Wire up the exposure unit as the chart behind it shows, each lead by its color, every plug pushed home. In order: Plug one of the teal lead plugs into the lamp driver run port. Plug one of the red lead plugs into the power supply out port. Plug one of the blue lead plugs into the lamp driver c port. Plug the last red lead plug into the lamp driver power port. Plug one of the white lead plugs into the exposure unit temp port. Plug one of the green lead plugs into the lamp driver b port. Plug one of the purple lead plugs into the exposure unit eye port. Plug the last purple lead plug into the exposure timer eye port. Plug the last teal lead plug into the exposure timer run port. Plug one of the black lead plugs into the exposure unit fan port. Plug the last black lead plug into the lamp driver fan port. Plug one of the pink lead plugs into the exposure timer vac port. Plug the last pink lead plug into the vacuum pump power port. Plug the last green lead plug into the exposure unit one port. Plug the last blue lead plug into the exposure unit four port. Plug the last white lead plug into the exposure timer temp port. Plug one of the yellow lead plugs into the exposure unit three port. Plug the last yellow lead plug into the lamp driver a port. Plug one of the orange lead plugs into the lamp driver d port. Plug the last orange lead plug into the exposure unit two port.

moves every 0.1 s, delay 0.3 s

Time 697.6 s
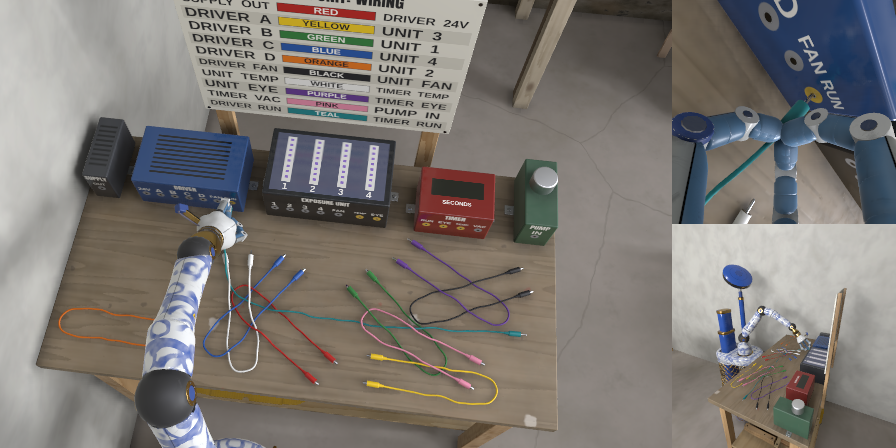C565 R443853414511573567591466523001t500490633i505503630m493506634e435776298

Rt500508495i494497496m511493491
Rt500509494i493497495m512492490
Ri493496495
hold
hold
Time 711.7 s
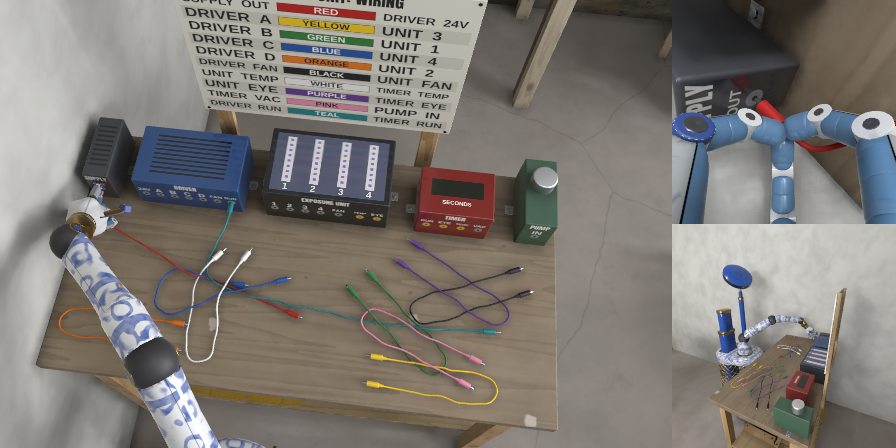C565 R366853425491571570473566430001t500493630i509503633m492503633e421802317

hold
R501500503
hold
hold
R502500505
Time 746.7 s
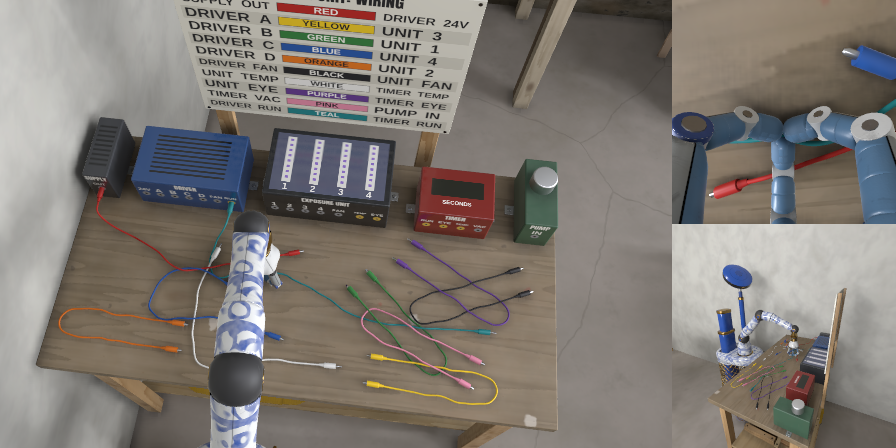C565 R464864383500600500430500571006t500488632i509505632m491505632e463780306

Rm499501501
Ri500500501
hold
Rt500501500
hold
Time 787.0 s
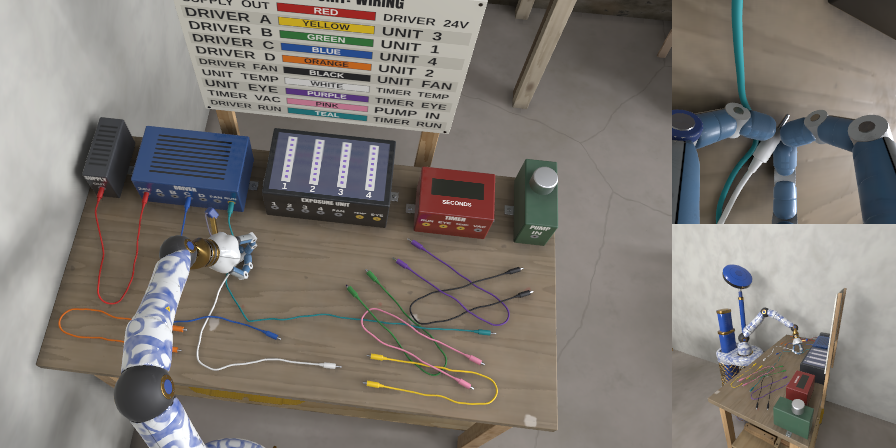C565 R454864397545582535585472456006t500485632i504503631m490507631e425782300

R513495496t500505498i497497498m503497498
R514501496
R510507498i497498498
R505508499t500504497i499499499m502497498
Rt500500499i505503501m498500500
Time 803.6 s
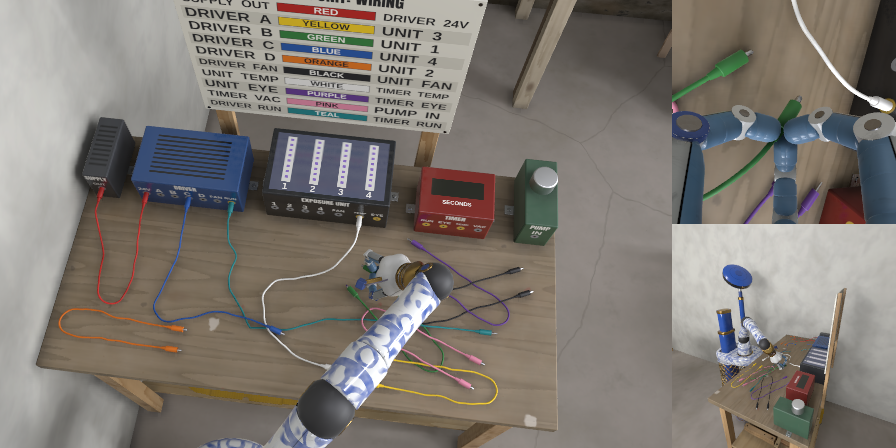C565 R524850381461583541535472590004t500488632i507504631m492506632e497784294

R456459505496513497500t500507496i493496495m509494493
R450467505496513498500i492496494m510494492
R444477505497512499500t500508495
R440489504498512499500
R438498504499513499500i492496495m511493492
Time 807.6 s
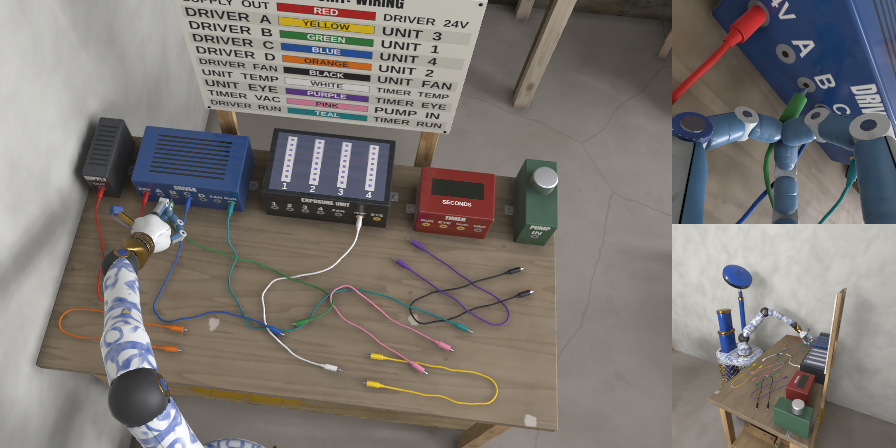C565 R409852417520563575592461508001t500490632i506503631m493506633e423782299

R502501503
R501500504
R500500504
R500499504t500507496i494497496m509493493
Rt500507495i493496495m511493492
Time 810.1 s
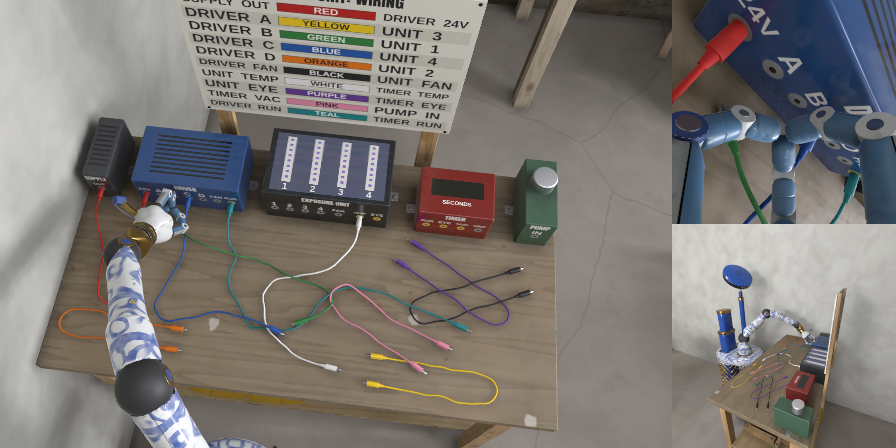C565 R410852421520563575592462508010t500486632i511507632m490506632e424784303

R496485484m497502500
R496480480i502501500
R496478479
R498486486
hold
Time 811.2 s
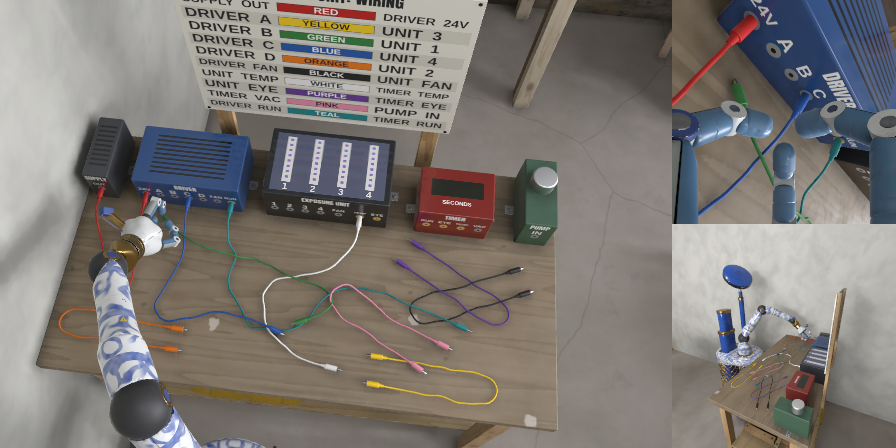C565 R408842410520563575592462508020t500482632i515509632m484509632e426776293

hold
R506505497494500501500t500498500i502501500m498501500
R513510493487501503500
R521512490480502505500
R524512489474501507500i501501500
R528510489470501509500
R531507488468501510500
R531500488469501510500
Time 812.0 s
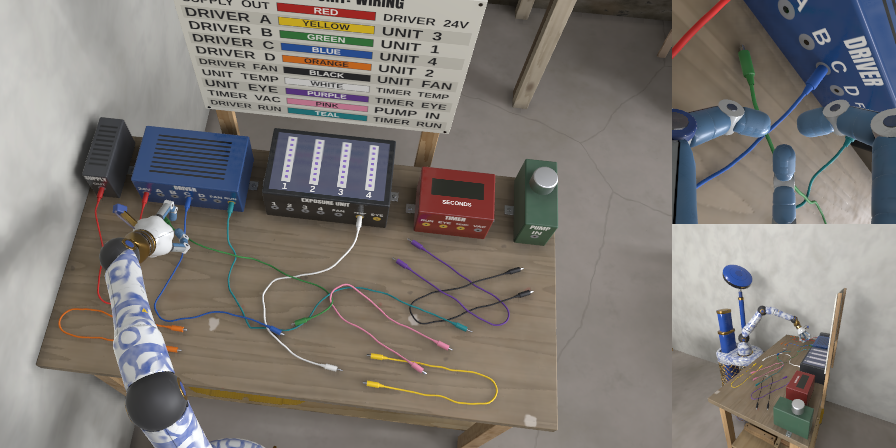C565 R416848405516583554594471516024t500480632i517510632m482510632e435777299

R528496490471501509500
R520504492478501507500
R512514495487501504500
R505511497494500501500
R502504499498500500500
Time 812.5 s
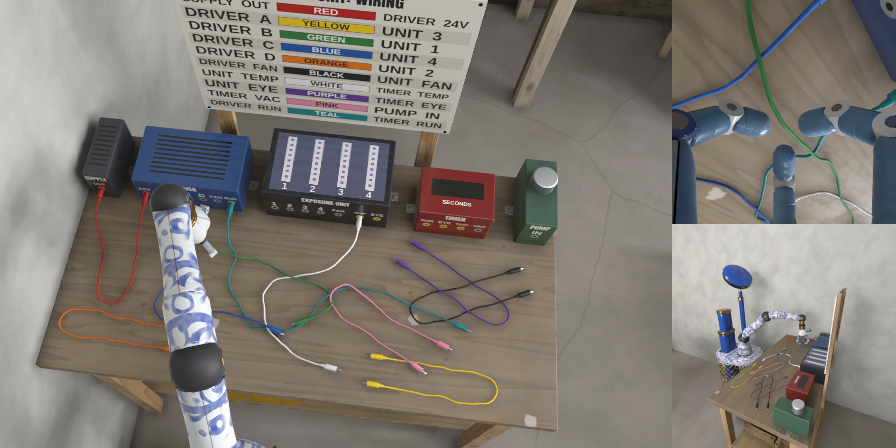C565 R430850398501600505597498522025t500480632i518510633m482510632e446789315

hold
hold
R499509496
R497518491
R497520491
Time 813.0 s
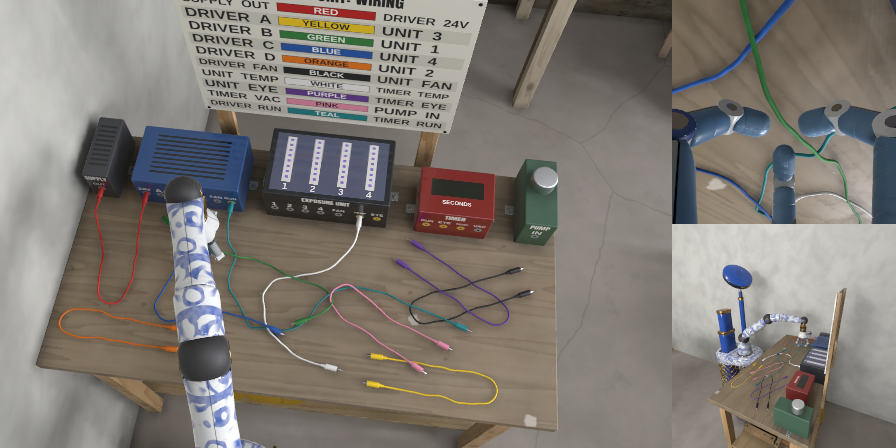C565 R431853397500600500597500522025t500480632i518510633m482510632e447791318

R498519493
R499516495
R499512497t500503500i498499500m502499500
R499508499t500505500i496497500m504498500
R500504500
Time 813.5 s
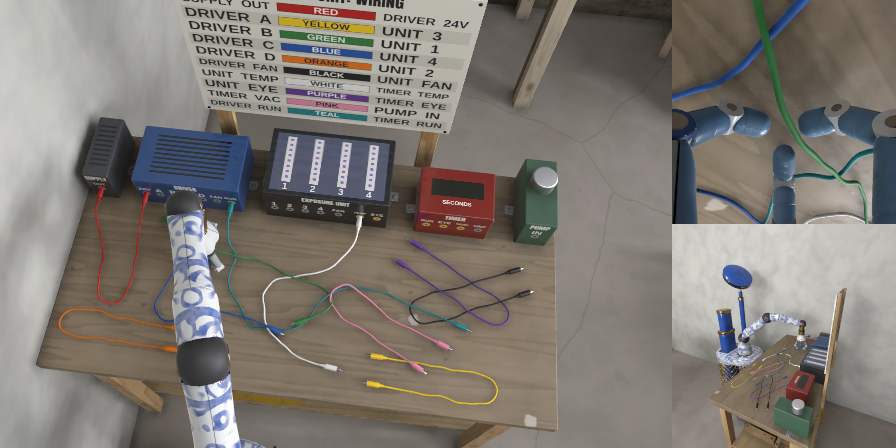C565 R430863393500600500597500522025t500480632i518510633m482510632e447789315

Rt500504500i496497500m504498500
Rt500504500i496498500m504497500
R500500500i496498500m504497500
Rt500504500i496498500m504497500
Rt500504500i496498500m504498500
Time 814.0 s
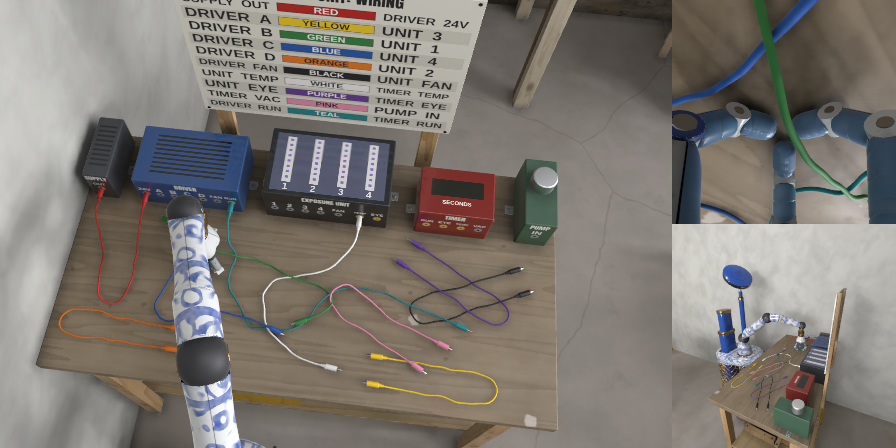C565 R430865393500600500597500522012t500487632i512507633m488507633e447789315

Rt500504500i496498500m504498500
Rt500504500i496498500m504498500
Rt500504500i496498500m504498500
R500497500t500502500i498499500m502499500
R500495500t500502498i496498497m504498497
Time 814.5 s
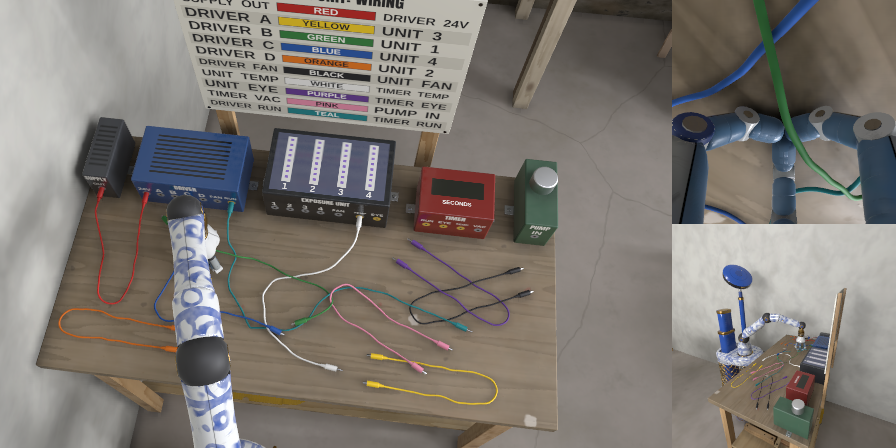C565 R430865393500600500597500522001t500492633i507504633m493504633e447789315

R500494500t500503498i496497497
R500494500
R500494500
R500495500
hold
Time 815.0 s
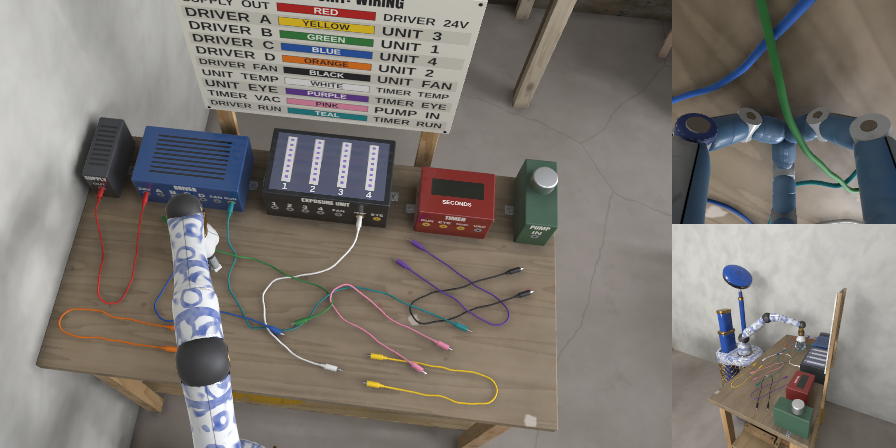C565 R430863393500600500597500522000t500493633i507504633m493504633e447788315

hold
hold
R502493493
R504487485e507485487
R506482477
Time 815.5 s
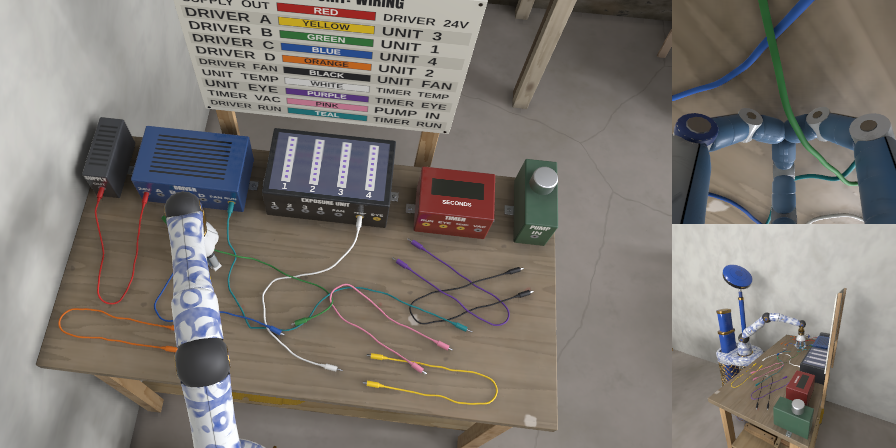C565 R430862393500600500597500522000t500493633i507504633m493504633e447788315

R507480472t500504497i494496495m507496495
R509482466t500506496i491495493m509495493
R510487463m509495494
R511494462
R511502464i492495494
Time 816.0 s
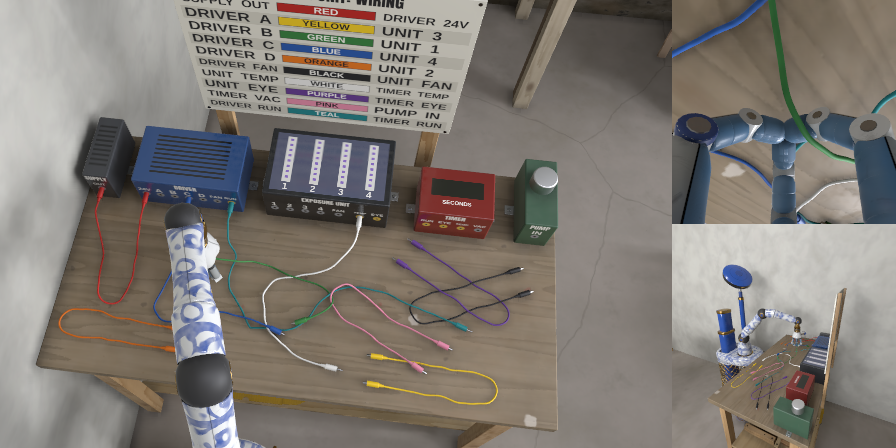C565 R433853380500600501597500522000t500493632i507504633m493503633e451776302

R506516476
R501528491
R499528502
R498521505t500505497m508496494
R498511504t500500498i497498496m503499496
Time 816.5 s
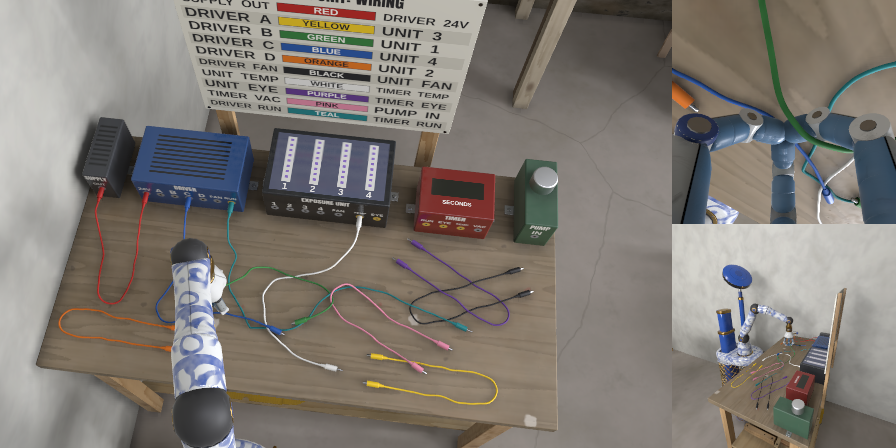C565 R437860365500600500598500522000t500493632i507504633m493503633e452769290

Rt500490501i506504499m494505499
Rt500484501i513508500m487508500
Rt500485502i513508501m487508501
R500500500t500491500
hold
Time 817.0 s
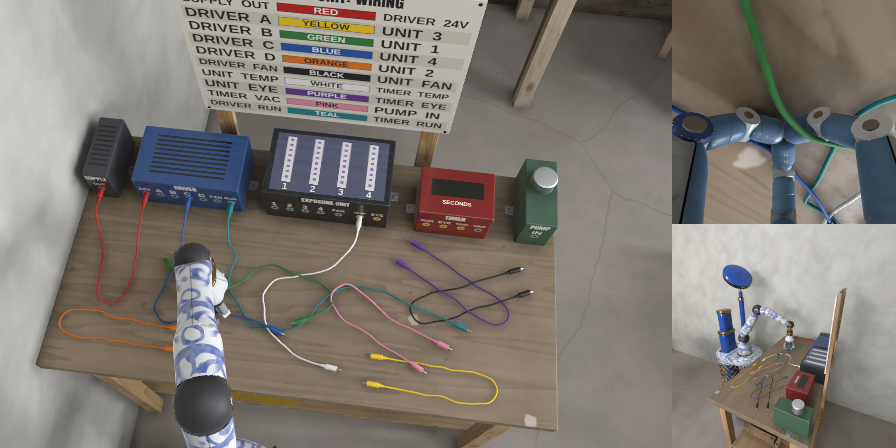C565 R436865367500600500598500522010t500485633i511506632m489506632e452771294

hold
hold
hold
hold
hold
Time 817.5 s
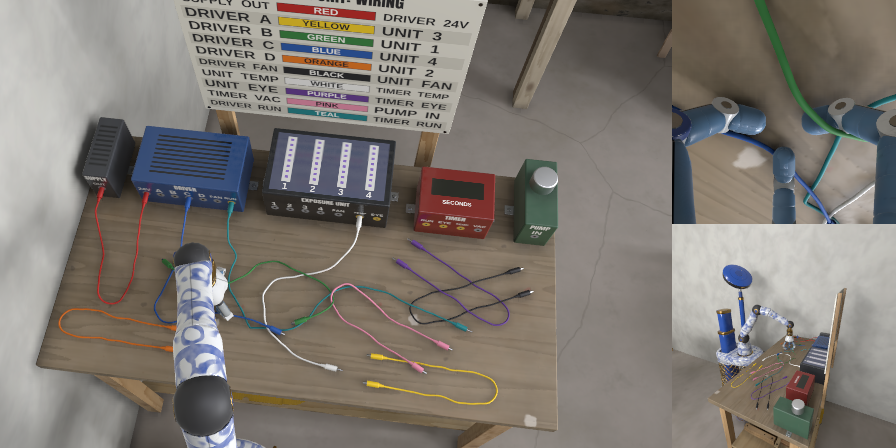C565 R436865367500600500598500522031t500476633i520512633m480512633e452771294

hold
hold
R500499500
R500494500
R500487500
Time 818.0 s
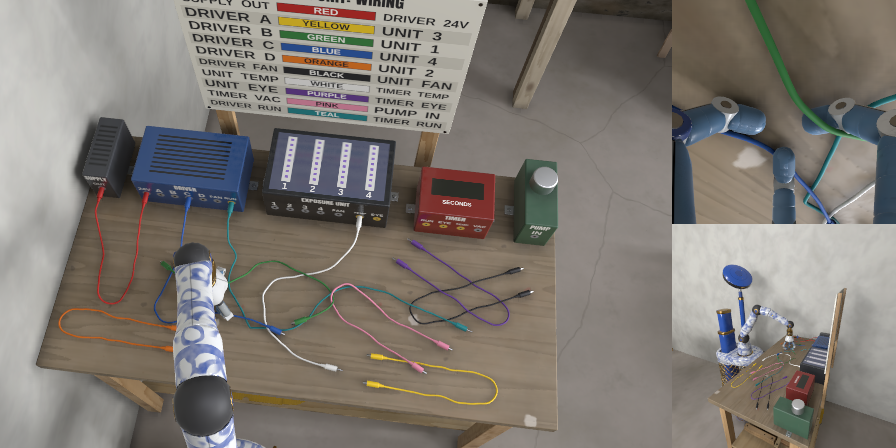C565 R436865367500600500598500522031t500476633i520512633m480512633e452771294

R500482500
R500480500
R500481500
R500485500
R500492500
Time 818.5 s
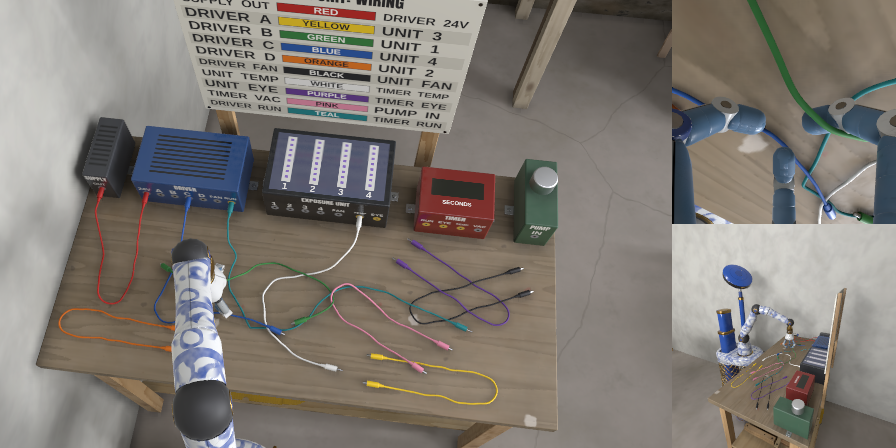C565 R436857367500600500597500522031t500476633i520512633m480512633e452770291

hold
hold
hold
hold
hold
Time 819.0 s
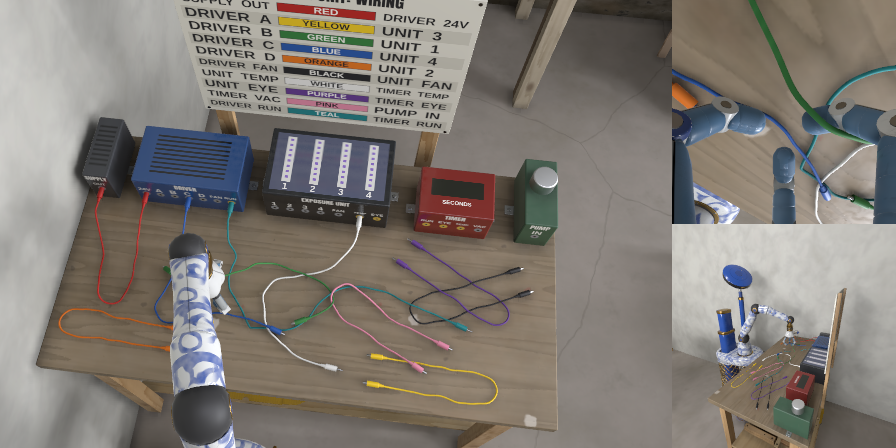C565 R436853367500600500597500522031t500476633i520512633m480512633e452769290

hold
hold
hold
R500502501507500498500i501500500
R501505501516500495500
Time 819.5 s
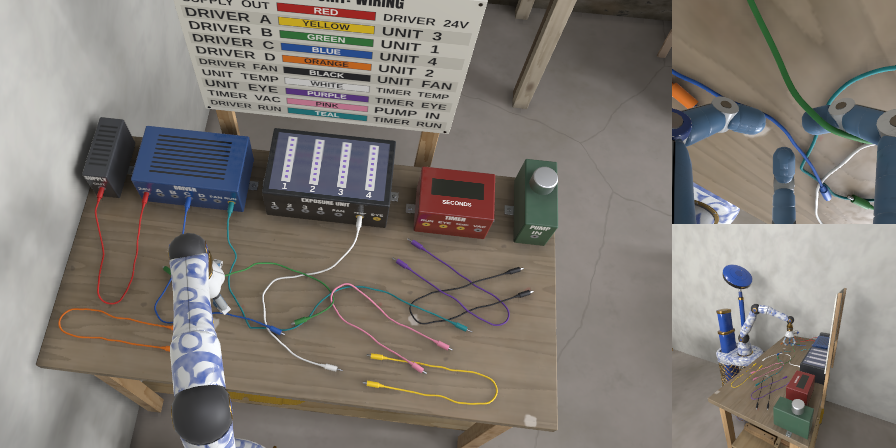C565 R436853367500600500598500522031t500476633i520512633m480512633e452769290

R501507501524500492500
R501509502529500491500
R501508502529500491500
R501507501528500492500
R500508501525499493500
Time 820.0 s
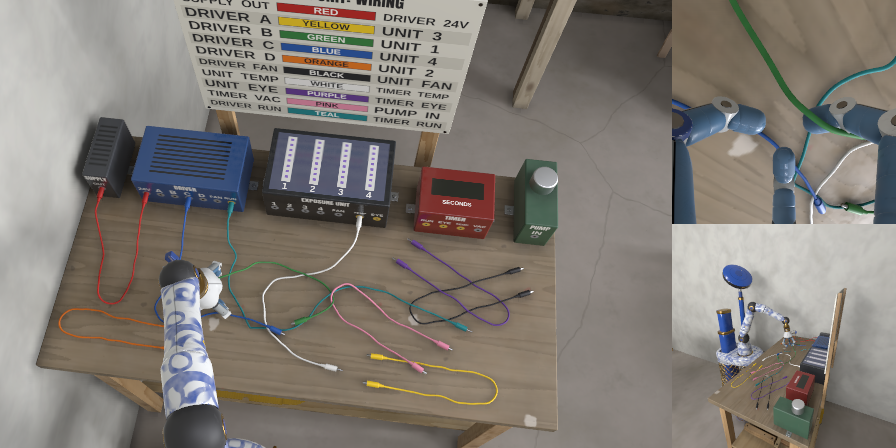C565 R437857369511594532597482519032t500476633i521512633m480512633e450764278

R499507501521499494500
R498505501514499496500
hold
hold
hold
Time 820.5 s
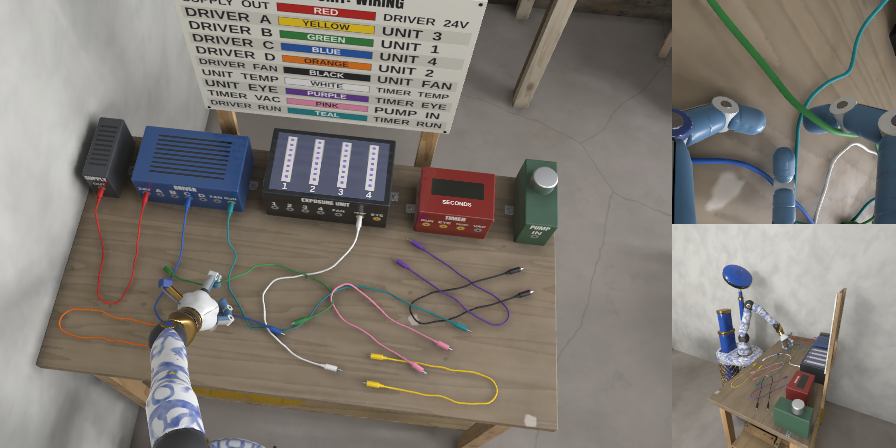C565 R437860371521572566593465509032t500476633i521512633m480512633e447763271

hold
R500498500t500494500i504503500m495503500
R500495500t500490502i508505502m491505502
R500493500i508505502
R500492500
R500491500t500498501
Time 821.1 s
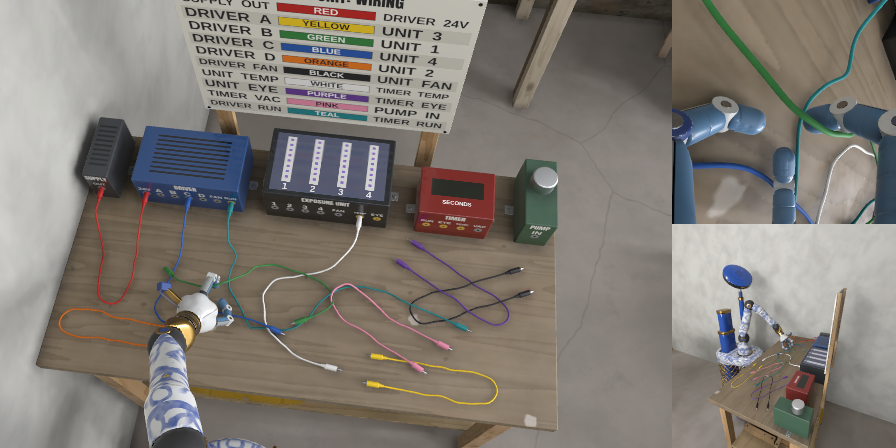C565 R437859371521571567593465508036t500474633i523513633m478513633e447763271

R500491500
R500493500
R500495500
hold
hold
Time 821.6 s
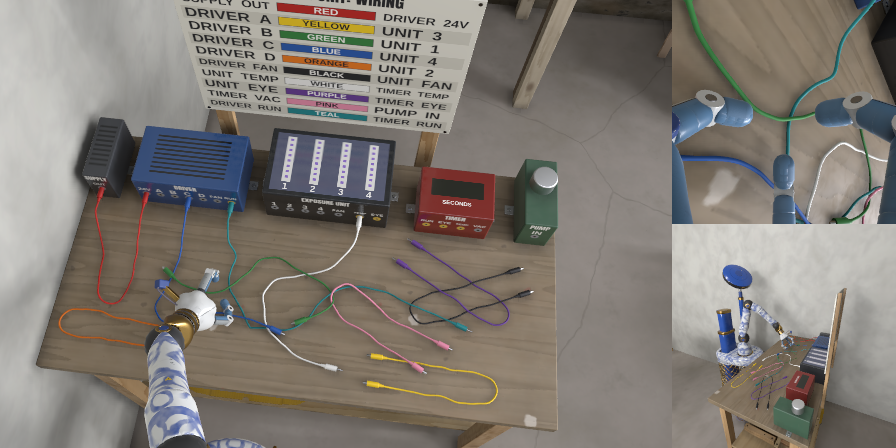C565 R437855371521571567593465508051t500466635i529517635m471517635e448762268

hold
R501499500
hold
R498499501498498501500t500507498i495497498m504498498
R494499504494494502500t500512498i490494498m509495498
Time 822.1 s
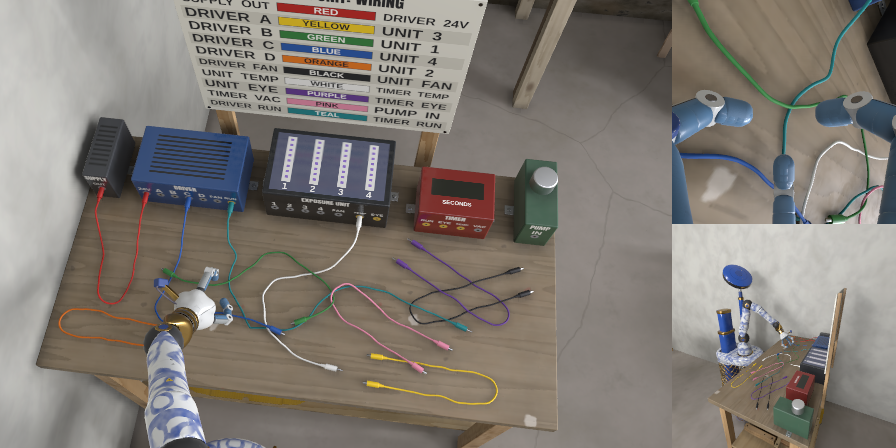C565 R437854371521571567593465508051t500466635i529517635m471517635e448762268

R493498505489490502500t500511498m510495498
R493498505485485502500t500498499i499500498m501499498
R492497506484481502500t500502499i498499499m501499499
R490497508484477502500i498499500m502498500
R488498508485473501500
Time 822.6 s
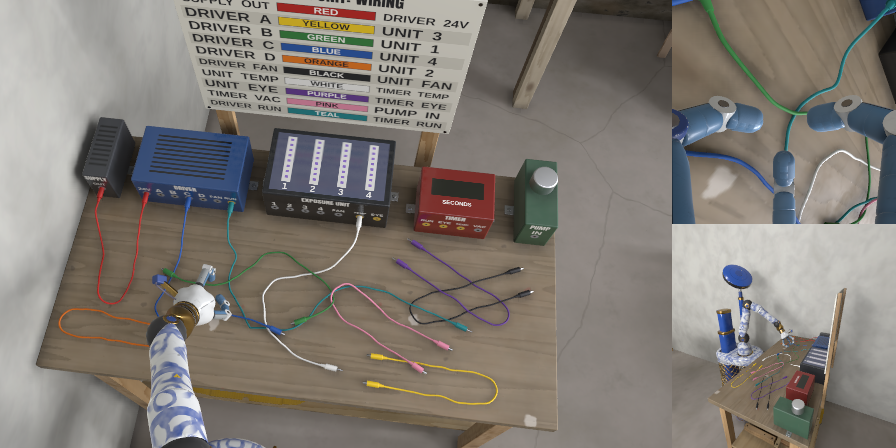C565 R435854372512579560592469523032t500477633i521512633m479512633e450762269

R487498507488471500500
R487498507492470499500t500501500
R487498507497469500500m501500500
R487499507502469502500
R487500506505470505500
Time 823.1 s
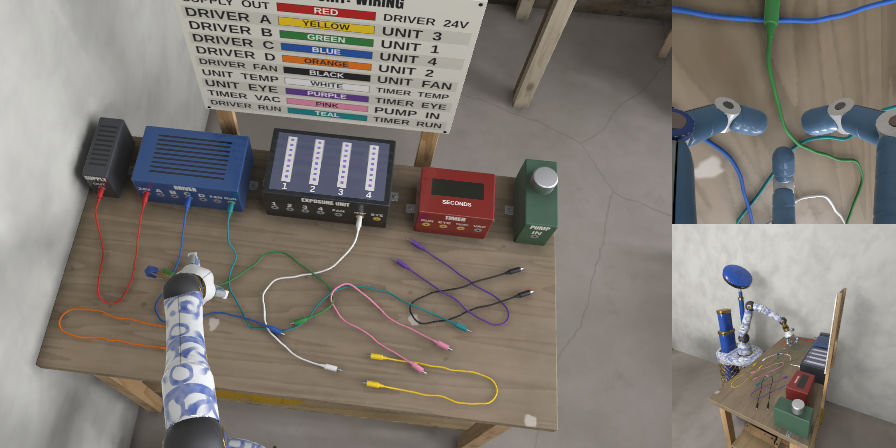C565 R428853375489592537569480569028t500478632i519511633m481511633e452765280

R488502506507472507500
R490503506508474509500
R492506505508478510500
R494512504506485508500e513507514
R495514502503492505500
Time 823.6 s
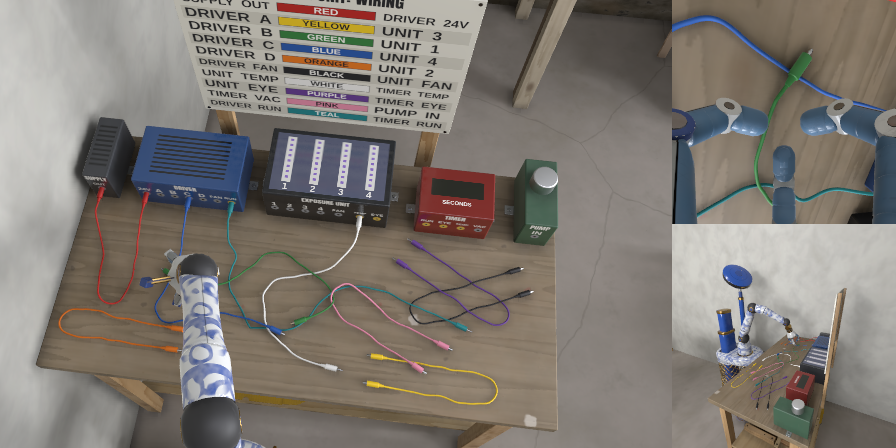C565 R420853379461587530519476595027t500478633i519511633m481511633e459768287

R497509501
R500502500
hold
hold
R492502504500499500500
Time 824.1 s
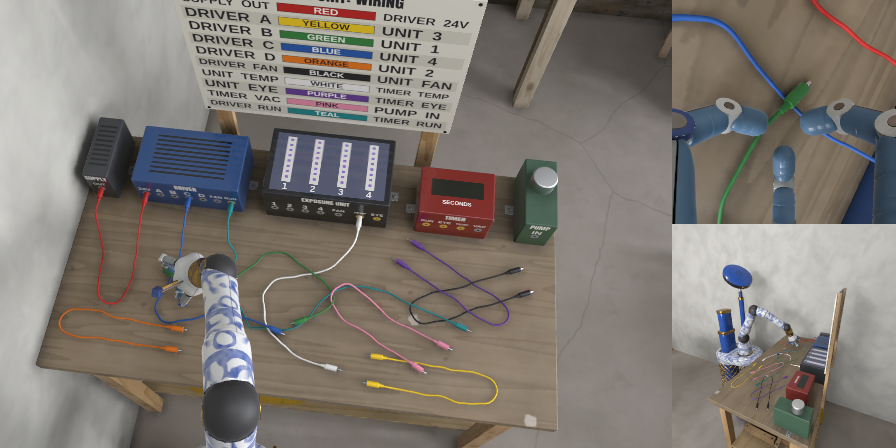C565 R417857380450582529507471595027t500478633i519511633m481511633e463770291

R483504510500498500500
R478508513500498500500
R478510513
R485511509500499501500
R493511503
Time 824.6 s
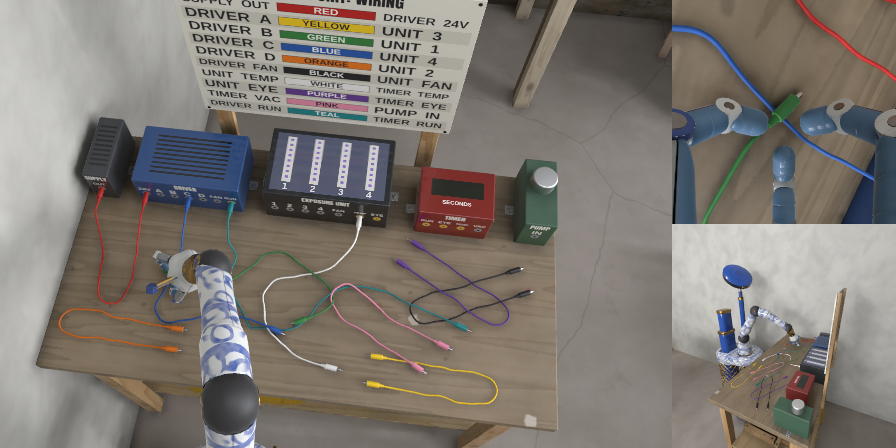C565 R411859384450582527505472596027t500478633i519511633m481511633e462773297

R498507500
hold
Rt500502501i497498500m502498500
R500503500t500504501i495497500m504497500
hold
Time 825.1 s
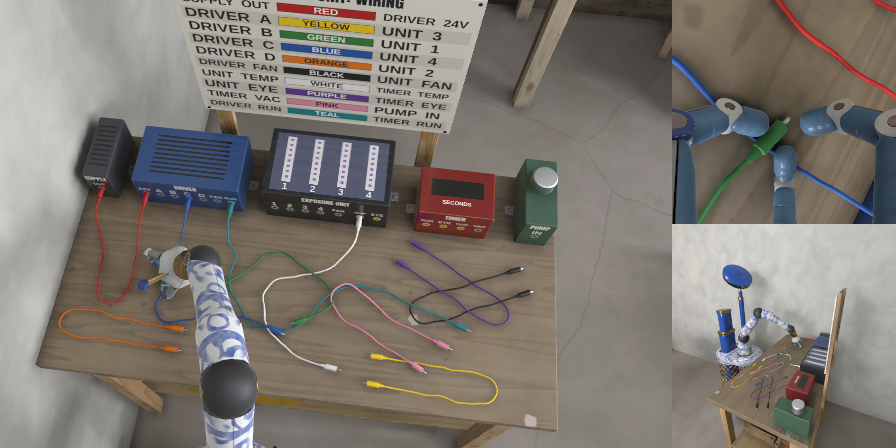C565 R407863386449582526505472596027t500479632i519511633m482512632e461775301

Rt500505500i495497500m504496500
Rt500505500i495497500m504496500
Ri495497500m504496500
Rt500499500i495497500m504497500
Rt500498499i495497499m504496499
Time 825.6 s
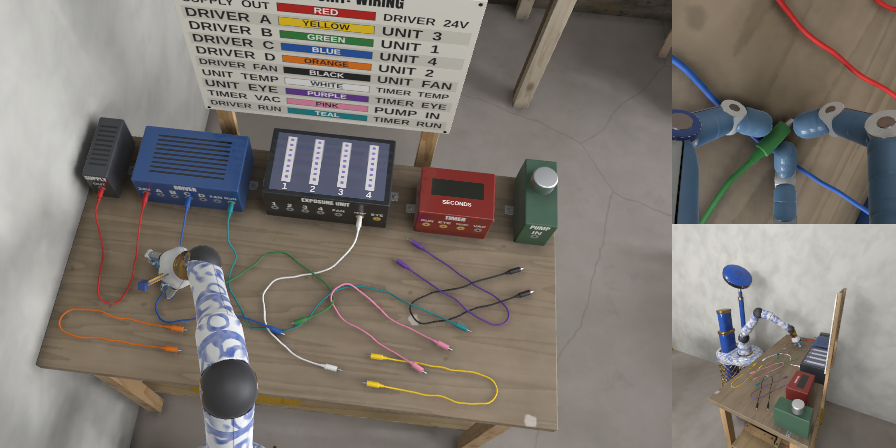C565 R407863386449582526504472596016t500483633i513507633m486509633e461776301

Ri495497499m505497499
Ri495497500m505497500
Rt500503499i498499498m502499498
Rt500505499i495497496m504497496
Rt500508497i492496493m507495493
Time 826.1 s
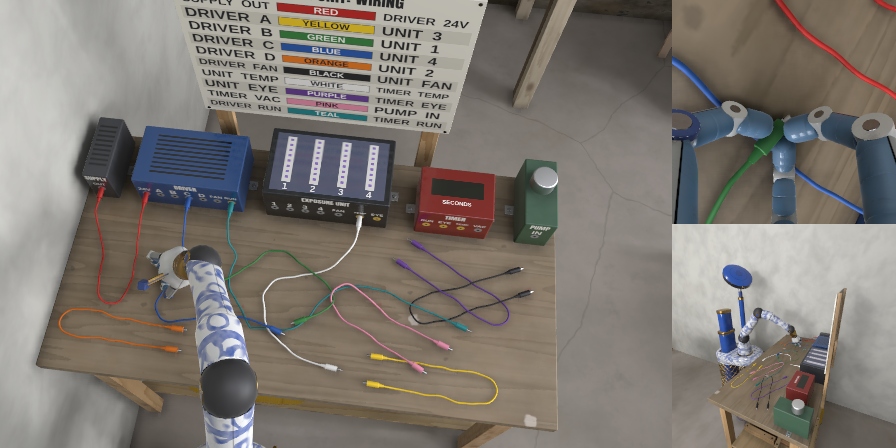C565 R407863386449582526505472596008t500482632i507504634m492506634e461776301

Ri493496494
hold
hold
hold
hold
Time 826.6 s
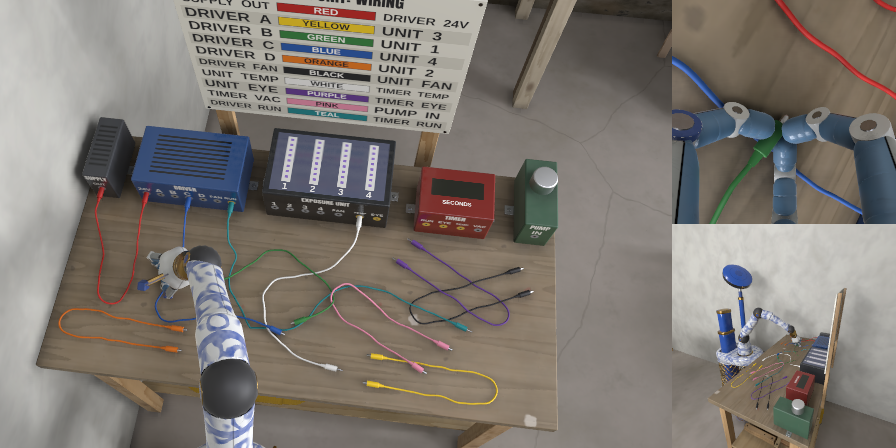C565 R407863386449582526505472596007t500484632i507504633m491506633e461776301

R500501501
R499496502
R496492503
R491493505t500506497i494496495m506495495
R487498507t500505498i495497496m505496496
R489505506
R493508503
R498506501t500502498i499499497m502498497
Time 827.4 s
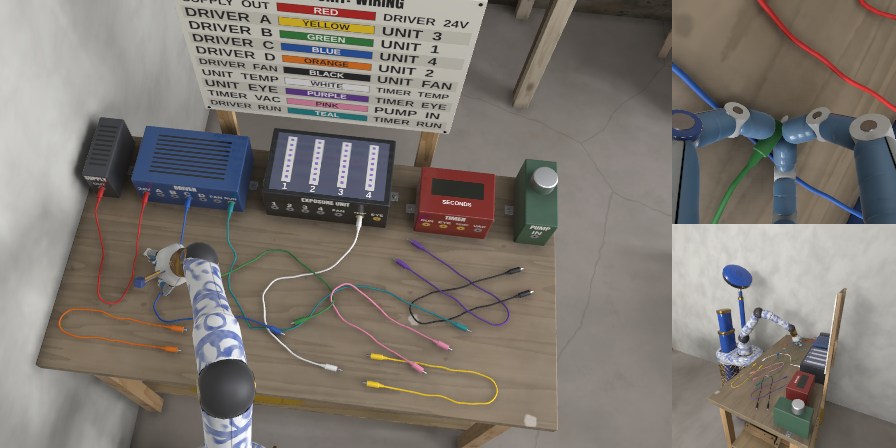C565 R404861388449582526505472596007t500484632i506504633m491506633e459776302

Rt500498499i507503499m495502499
Rt500495501i512506500m490504500
R500500500t500494501i512507501m490504500
Ri508505501
Rm494503501
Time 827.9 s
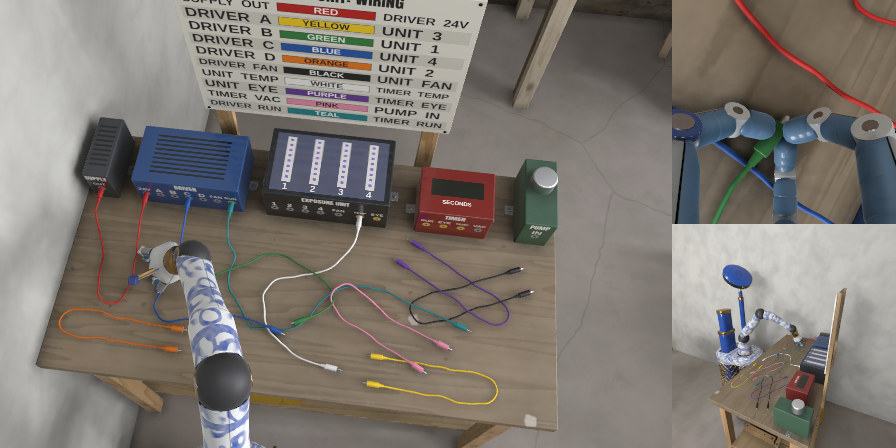C565 R401864389449582527505472596014t500482632i511506632m488508632e458778304

hold
Rm496501501
Rm496501501
hold
hold
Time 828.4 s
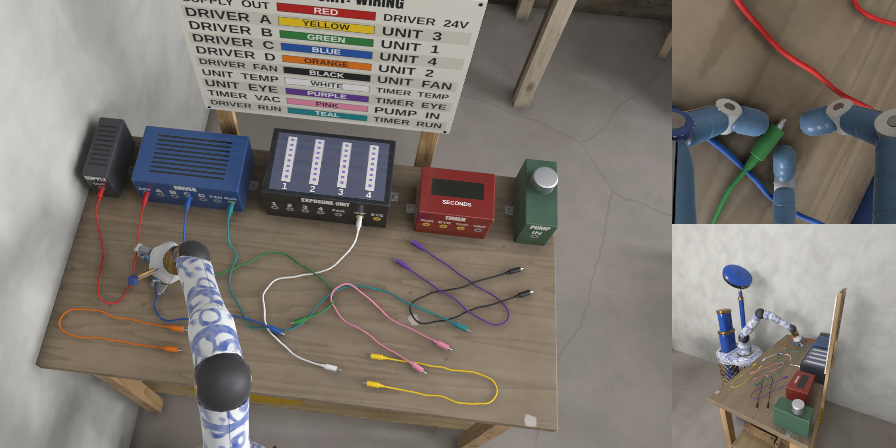C565 R401863389449582527505472596027t500478632i519511633m482511632e458777304

R501500499
R506496497500500500500m498500501
R511492495m498499501
R515490493m501499501
R516490491m502499500
